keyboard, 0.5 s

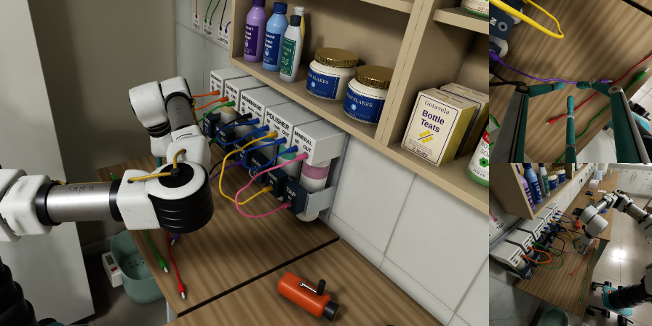R -116 665 875, 29 95 10, -75 29 -60, 29, tips 0 -21 200, 18 10 200, -18 10 199. Base. Camera 780, 4 54 84, 100 -8 0

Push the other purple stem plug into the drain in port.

> a3 f8 s24 i1 e19 j7
